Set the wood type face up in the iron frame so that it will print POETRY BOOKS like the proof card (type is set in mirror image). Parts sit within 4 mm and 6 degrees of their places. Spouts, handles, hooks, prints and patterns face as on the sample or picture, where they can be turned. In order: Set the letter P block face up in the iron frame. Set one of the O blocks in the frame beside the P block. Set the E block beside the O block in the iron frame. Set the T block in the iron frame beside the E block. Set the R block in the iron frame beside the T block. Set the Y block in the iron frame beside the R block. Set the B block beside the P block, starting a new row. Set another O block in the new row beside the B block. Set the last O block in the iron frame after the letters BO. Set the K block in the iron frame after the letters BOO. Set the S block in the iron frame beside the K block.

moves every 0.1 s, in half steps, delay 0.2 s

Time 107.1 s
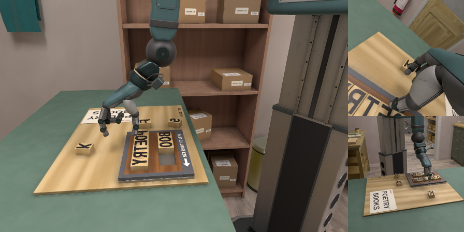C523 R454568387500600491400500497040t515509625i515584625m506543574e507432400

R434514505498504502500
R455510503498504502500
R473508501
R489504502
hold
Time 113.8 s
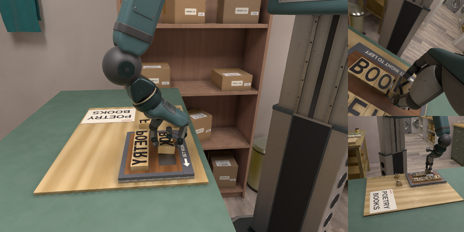C523 R493572378488597521599511508025t515517624i515570625m506544566e511442378

R504506501
R504504501
R498504500503500494500
R494506501505500487500
R494508501505500487500
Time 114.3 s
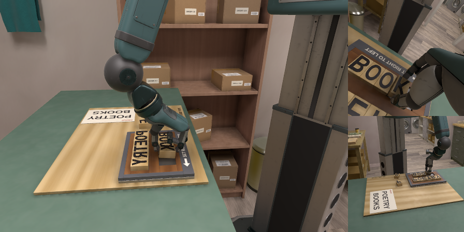C523 R494575379488597521599510508025t515517624i515570625m506544566e511445378

R496508501504500491500
R498504502503500494500
hold
hold
R500502500t500505500i501496500
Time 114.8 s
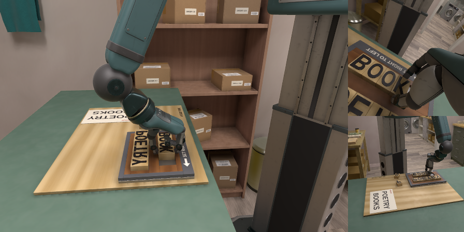C523 R493576379497597524600501508025t515517624i515570625m506544566e511451379

Rt500502500i500499500
R500500500t500499500i500501500
R500496500t500496500i500503500
R500488500500500500500t500495500i500505500
R500480500t500491500i500512500m500500504
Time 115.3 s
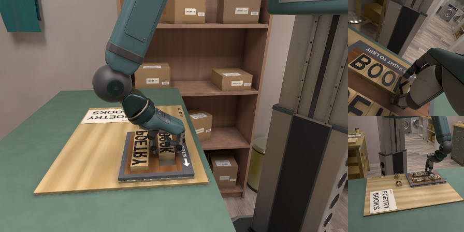C523 R493576379497597524600501508028t515515625i515572625m506544566e511451379

R502478502502504502500t500495500m500500506
R503476507505510507500m500500506
R503482515509522516500
R502488521514534523500m500500502
R505490527517544530500
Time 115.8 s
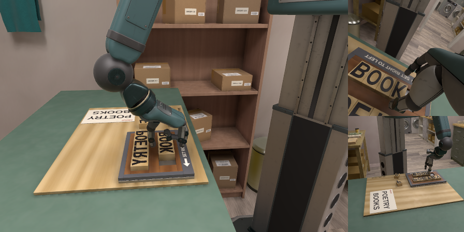C523 R493571381493596528600507499040t514509625i515584625m506543573e511443380

R506490532518554534500t500501500
R506490534518560534500
R504492533514562533500
R503492535512564533500
R503492535510566533500
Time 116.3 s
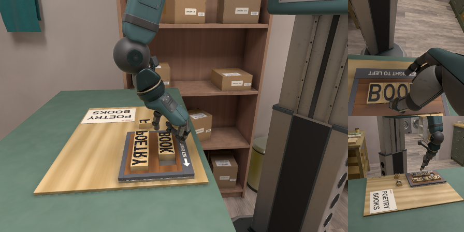C523 R494568390485586549580539455040t515509625i515584625m506543574e510431385

R501494535508568532500
R501494537506570530500
R501496539504572529500
R499498538501572529500
R499498536499574528500
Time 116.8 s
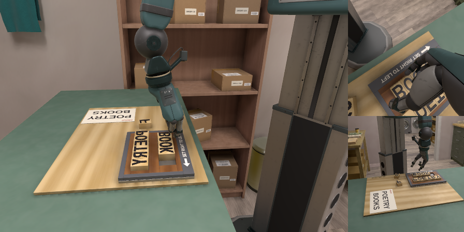C523 R495566400498579561523560423040t515509625i515584625m506543574e510423395

R501500539497576528500
R500500541495576527500
R500502541493574527500
R502504541489574526500
R502506543487576526500
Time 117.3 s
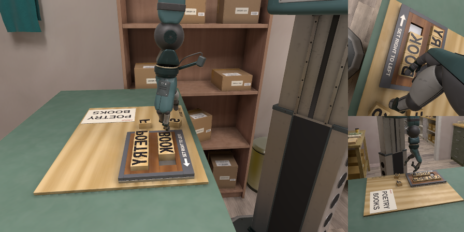C523 R496566410518584552452553430040t515509625i515584625m506543574e510419406

R503506545484576528500
R505508546484574529500
R505508546482574531500
R505510546480572531500
R508512544480568531500
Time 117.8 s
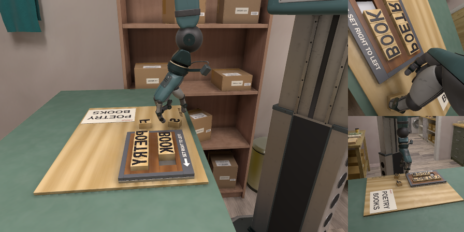C523 R497568421522595522406526478040t515509625i515584625m506543574e509422420

R508512542480562529500
R507510536481550525500
R507508528486540520500
R506506520489526514500
R504504513494516509500
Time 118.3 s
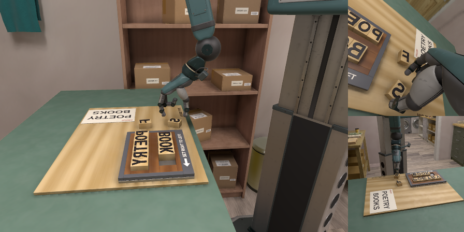C523 R498571430503600497404503527040t515509625i515584625m506543574e508431431

hold
hold
hold
R500508500t500504500i500495500
R500516500
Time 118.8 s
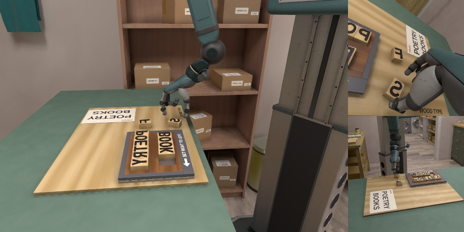C523 R498572431498600494406500534040t515509625i515584625m506543574e508433433

R500522500i500495500
R500522500t500503500i500495500
R500518500t500503500i500495500
R500514500t500504500i500495500
Rt500504500i500495500
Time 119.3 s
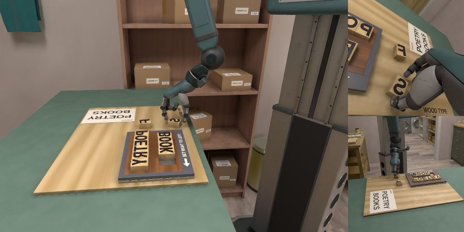C523 R498577431498600494406500534031t515514625i515576625m506543574e508438434

R500504500500502502500t500504500i500495500
R502502502493512505500t500505500i500495500
R504502503484526507500t501502500i501498500
R504502503475536511500t501505499i501495499m500500498
R505502505473542515500m500500497
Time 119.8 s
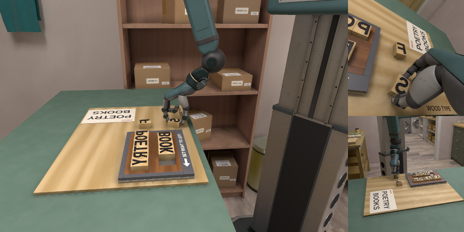C523 R498578431494599489409500543025t515518625i515572626m506543574e508441434

R505502505477536516500t500507499i500493499m500500497
R504500503483526513500m500500497
R502490502m500500497
R500476500498504502500t501506499m500500497
R499462496500500500500
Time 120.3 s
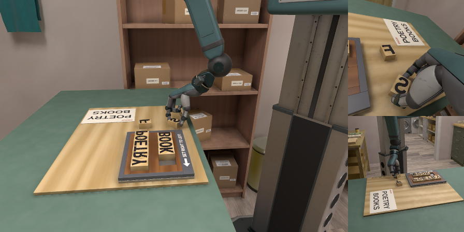C523 R499577432478594475425500566024t515518624i515571626m506543569e508445437

R500454488500496500500
R496456467503486496500
R492464439503476494500
R486472407505464493500
R484480383506454491500m500501499
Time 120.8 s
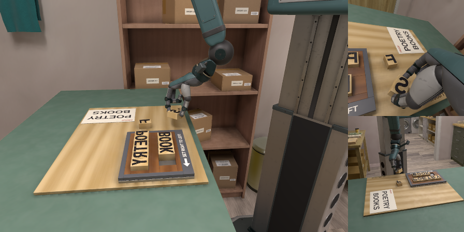C523 R498567425482595474419501558024t515518624i515571626m506543567e508433430

R485488367506450489500
R484496362508448489500
R484508364508450491500
R487516371507454493500
R489518390505462493500
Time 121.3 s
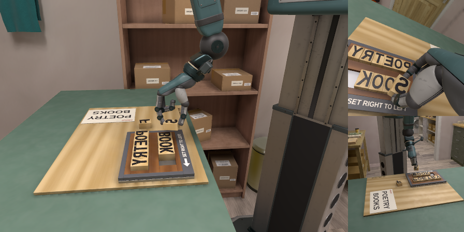C523 R494565392503597477402506517025t515518624i515571626m506544566e508425400

R491516411505470495500
R496512438503480496500
R497508463500488498500
R500504482
hold
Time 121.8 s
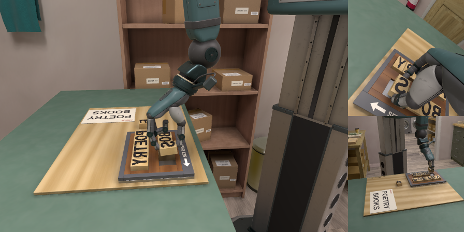C523 R493569372511598484401510493025t515518624i515571626m506544566e512426385

hold
R500500500
hold
R500500500500500500500
hold
R500506502500500502500
R498514502
R498516502500500502500
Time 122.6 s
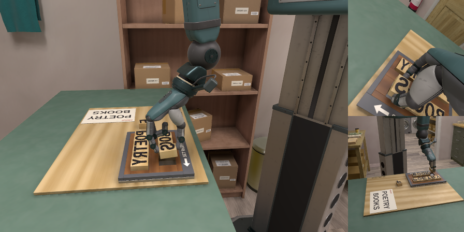C523 R493569371511598484401510492025t515518624i515571626m506544566e512427384

R497516504
R501514504
R501510504
R497506504t499506500
R498506502
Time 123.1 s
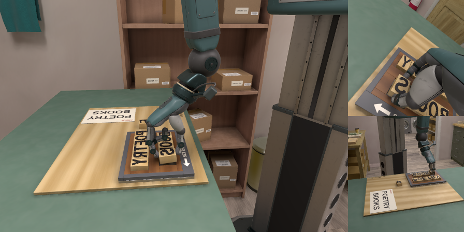C523 R492573372510598484401509492025t515518624i515571626m506544566e510431384

R498506500
R498504500500498502500
R502506500498500508500
R506508501495500513500
R506508501495500513500
